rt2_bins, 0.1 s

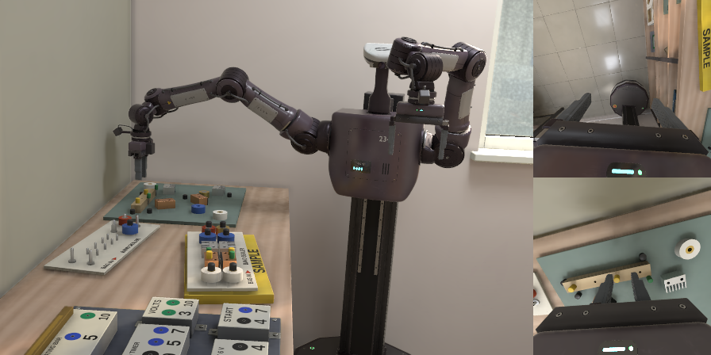R 202 -775 102, 0 0 -100, -99 -10 0, 32. L 493 137 319, 0 0 -100, 0 -100 0, 110. Base. Camera 1984 175 560, -94 -26 -22, -28 96 5

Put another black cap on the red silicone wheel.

0 116 123 123 128 128 133 181 128 128 128 128 128 128 0 128 128 128
